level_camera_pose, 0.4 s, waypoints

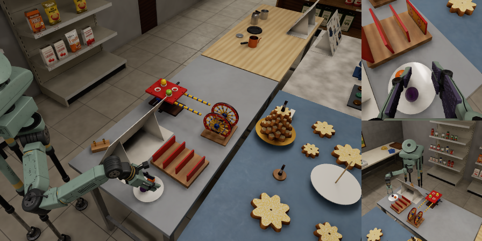R -129 1049 657, 57 79 22, 37 -1 -93, 46. Base. Camera 1140, 0 70 71, 100 0 0
R468762414557579522537499407046 B500500500

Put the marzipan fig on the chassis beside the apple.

R453762416559580510517500401046
